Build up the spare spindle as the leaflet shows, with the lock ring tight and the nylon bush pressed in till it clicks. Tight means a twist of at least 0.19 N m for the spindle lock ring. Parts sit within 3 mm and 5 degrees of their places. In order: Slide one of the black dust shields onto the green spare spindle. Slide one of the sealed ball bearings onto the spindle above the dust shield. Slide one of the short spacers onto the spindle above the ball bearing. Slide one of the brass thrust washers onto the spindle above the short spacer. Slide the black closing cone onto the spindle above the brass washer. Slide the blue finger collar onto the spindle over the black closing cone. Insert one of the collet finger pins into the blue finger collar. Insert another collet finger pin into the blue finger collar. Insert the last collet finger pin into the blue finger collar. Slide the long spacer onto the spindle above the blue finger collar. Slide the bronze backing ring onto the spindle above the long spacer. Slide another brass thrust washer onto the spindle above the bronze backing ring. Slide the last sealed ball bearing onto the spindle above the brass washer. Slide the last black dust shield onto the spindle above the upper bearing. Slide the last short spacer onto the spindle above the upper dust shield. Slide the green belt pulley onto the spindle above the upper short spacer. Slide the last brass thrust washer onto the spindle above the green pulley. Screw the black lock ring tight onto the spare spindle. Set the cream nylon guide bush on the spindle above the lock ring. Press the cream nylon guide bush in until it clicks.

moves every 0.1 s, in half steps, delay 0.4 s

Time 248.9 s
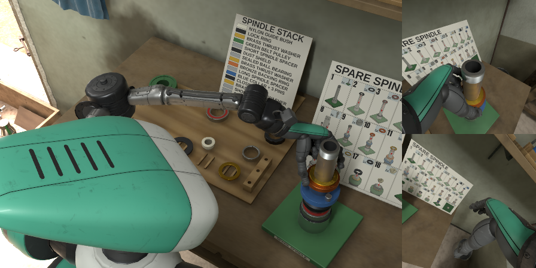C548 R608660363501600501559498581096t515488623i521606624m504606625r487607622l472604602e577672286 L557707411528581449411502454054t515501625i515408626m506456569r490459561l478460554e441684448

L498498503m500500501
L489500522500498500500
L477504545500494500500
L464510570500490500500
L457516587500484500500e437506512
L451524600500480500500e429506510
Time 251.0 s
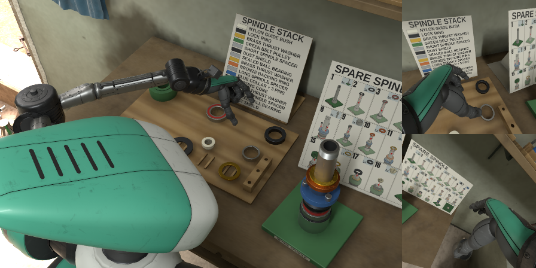C548 R608660363501600502559498581096t515488623i521606624m504606625r487607622l472604602e577672286 L514729485550582473450502414052t515499625i515408626m506457574r490459566l479461559e397690446

L453536552502488501500
L466528540500492500500
L482516522500496500500
hold
hold
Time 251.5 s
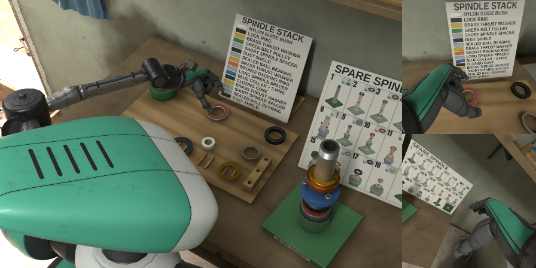C548 R608660363501600501559498581096t515488623i521606624m504606625r487607622l472604602e577672285 L496740505554582482466502406052t515499625i515408626m506457574r490459566l479461559e392691444

hold
hold
hold
L508516496
L517534493
L524548490
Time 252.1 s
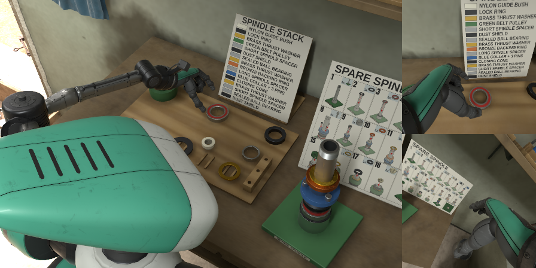C548 R608660363501600501559498581096t515488623i521606624m504606625r487607622l472604602e577672286 L493743509554583484468502405052t515499625i515408626m506457574r490459566l479461559e392692444

L524548490
L521542491
L515530493
L507516497
hold
hold
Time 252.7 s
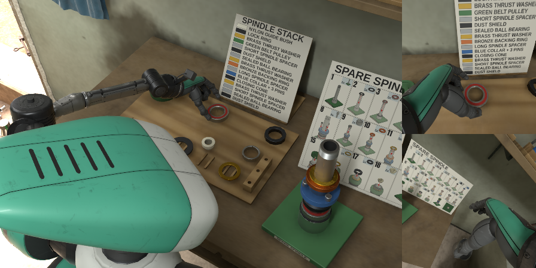C548 R608660363501600501559498581096t515488623i521606624m504606625r487607622l472604602e577672286 L498752507554583484468502405052t515499625i515408626m506457574r490459566l479461559e396696445

Lt500499500i500502500
Lt500493500i500507500
Lt500490500i500511500
Lt500490500i500510500
Lt499492500i500499500
Lt500495500i501506500m500500499r500500499
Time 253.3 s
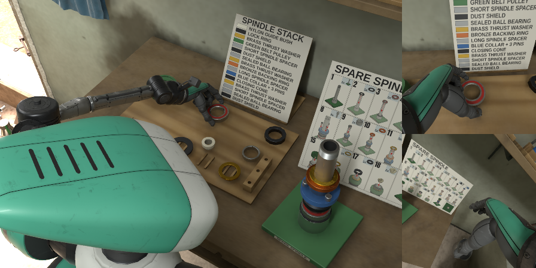C548 R608660363501600501559498581096t515488623i521606624m504606625r487607622l472604602e577672286 L499755507554583484468502405050t515498625i515410626m506457574r490459566l479461559e397697445

Lt500487499i501515499m500500497r500500497l500500498
Lt500481498i502523497l501500497
Lm500500497r500500497
Lt500477498i502523497m500500497r500500497l501499497
Lt500476497m500500497r500500497
Lm500500497r500500497l500500498
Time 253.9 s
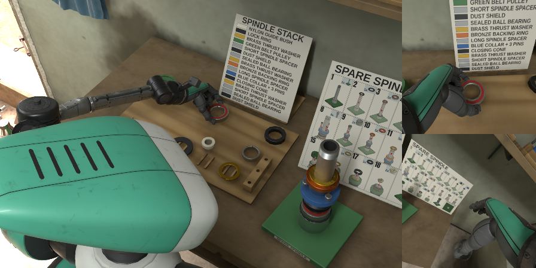C548 R608660363501600501559498581096t515488623i521606624m504606625r487607622l472604602e577672286 L499755507554583484468502405040t516492625i515416626m506457572r490459564l479461558e397697445

L500498500m500500497r500500497l500500498
L500488500
L503474500t501477498m500500497r500499497l500499498e496486502
L510450493500504500500e497478505
L519428484500510500500
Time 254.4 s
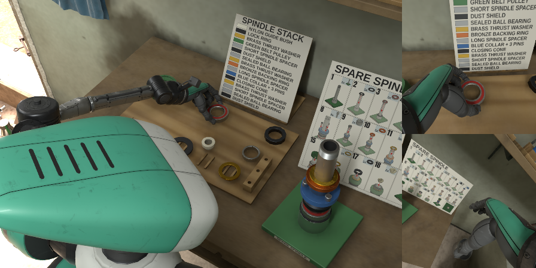C548 R608660363501600501559498581096t515488623i521606624m504606625r487607622l472604602e577672286 L499755507554583484468502405040t516492624i515417625m506456568r490460560l479461554e397697445

L534406470500514500500m500499498r499499499l500499499
L546394457500518500500
L555394444500520500500
L556398439500520500500
L557402435500520500500e529474511
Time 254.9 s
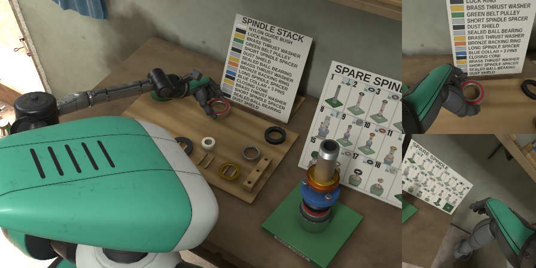C548 R608660364501600501559498581096t515488623i521606624m504606625r487607622l472604602e577672286 L502744505553583481464502407040t515492625i515417626m506456564r491459557l479460552e397692446

L556406429500520500500e527470510
L555408424500520500500
L553412422500520500500
L554414418498520499500
L552418414498520499500
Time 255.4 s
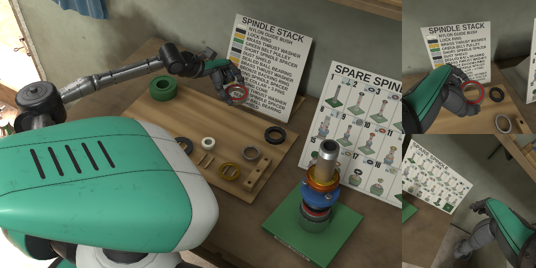C548 R608660364501600501559498581096t515488623i521606624m504606625r487607622l472604602e577672286 L516718490549583473449502414040t515492625i515417626m506455563r490458556l478459551e403686448

L551420408500520500500t503477497r500499499e545470505
L550426406500522500500e554468504
L551430401500522500500e553468501
L548436399500520500500
L546442395500520500500
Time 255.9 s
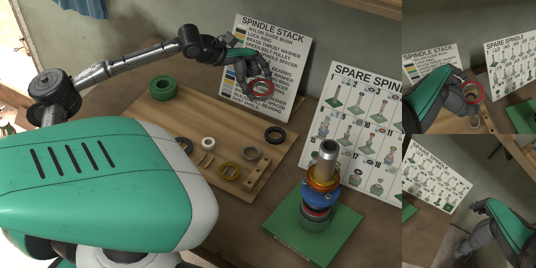C548 R608660364501600501559498581096t515488623i521606624m504606625r487607622l472604602e577672286 L530697469544582464435502424040t515492625i515417626m506455563r490458556l478459551e413680450

L545448392498522499500
L546458388498522499500
L547468386500520500500e561476487
L545484392500518500500e558478485
L540496406498516499500e553484484
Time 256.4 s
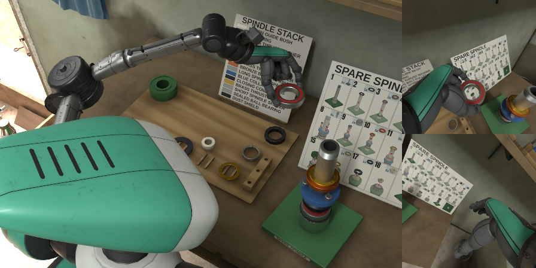C548 R608660363501600501559498581096t515488623i521606624m504606625r487607622l472604602e577672286 L543681443536583457422502437040t516492625i515417626m506455563r490457556l478459551e428672450

L534506428498512499500e544498487
L526514450500508500500e534504490
L514518473e518508496
L504514491501502498500e503506500
L498508499e496506502
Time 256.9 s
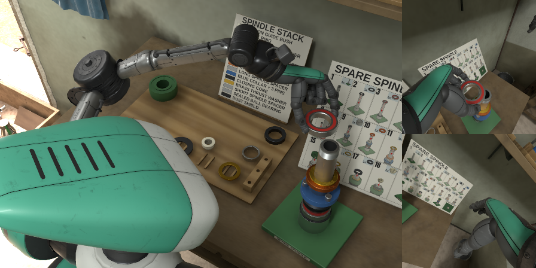C548 R608660363501600502559498581096t515488623i521606624m504606625r487607622l472604602e577672286 L555676416529582451413502451040t516492625i515417626m506455563r490457556l478459551e443668447

Le497500500
hold
hold
L499508502
L499516502
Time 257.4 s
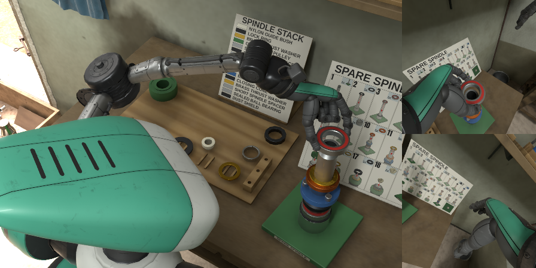C548 R608660364501600502559498581096t515488623i521606624m504606625r487607622l472604602e577672286 L557679411528582451411502454040t516492625i515417626m506455563r490457556l478459551e445669446

L499522502
L499522502
L500520500
L500522500
L500532500496500499500
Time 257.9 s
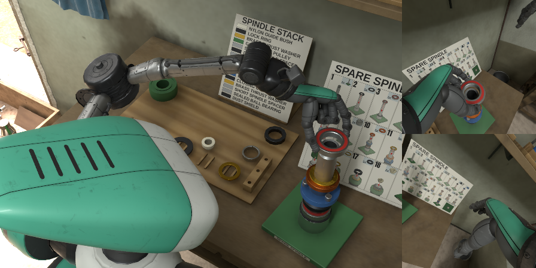C548 R608660363501600501559498581096t515488623i521606624m504606625r487607622l472604602e577672285 L557682411528583451411502454040t516492625i515417626m506455563r490457556l478459551e444671446

L499542502494500498500
L499554502
L499562502e489526505
L498562499e489524505
L498552499e493520503
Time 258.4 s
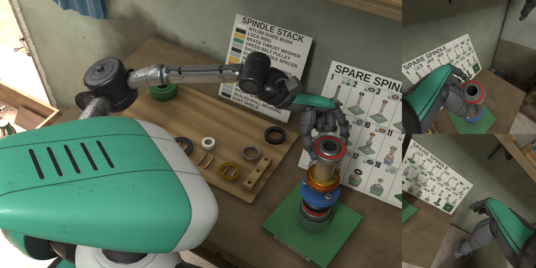C548 R608660363501600502559498581096t515488623i521606624m504606625r487607622l472604602e577672285 L557689411528582449411502454040t516492625i515417626m506455563r490457556l478459551e443675447

L500536500
L500518500
L498508499
hold
hold
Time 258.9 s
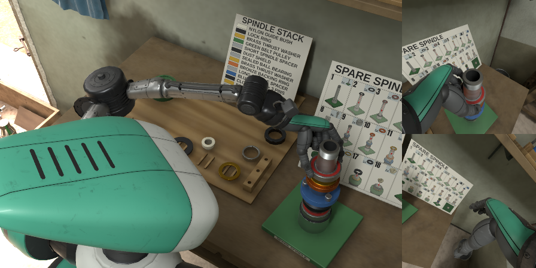C548 R608660363501600501559498581096t515488623i521606624m504606625r487607622l472604602e577672286 L557702411528581449411502454040t517492624i515417626m506455563r490457556l478459551e441681448

L500498500500502500500t500483499i501517498
Lt500494500i500506500
Lt500501500i500499500
hold
Lt501501500i501498500
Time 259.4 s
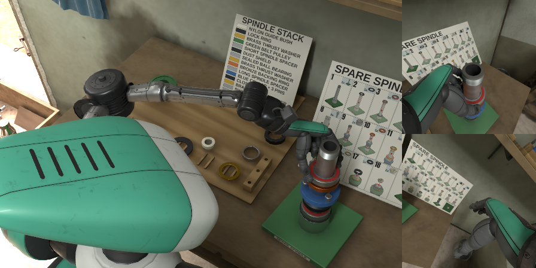C548 R608660363501600501559498581096t515488623i521606624m504606625r487607622l472604602e577672286 L557705411528581449411502454040t517492624i515417626m506455563r490457556l478459551e441682448

Lt500502500i500498500
Lt500505500i500494500m500500502r500501501l500501501
Lt499509500i500490500m500501506r500503503l500501504
Lt499507500m500502507r500502506l500501503
Lm500501507r500501504l501501506
Lm500500505r500500503l501501504
Lt500499500m500499504r500500502l501501504
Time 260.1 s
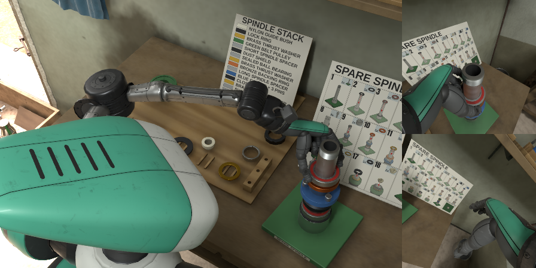C548 R608660363501600501559498581096t515488623i521606624m504606625r487607622l472604602e577672286 L557705411528581449411502454049t516497625i515411626m506456564r490458556l478459552e441682448

Lr500500502
L500498500r500500502
L498498503500498500500r500500502l500500501
L486498517502492501500r500500502
L468500534504484501500r500500502
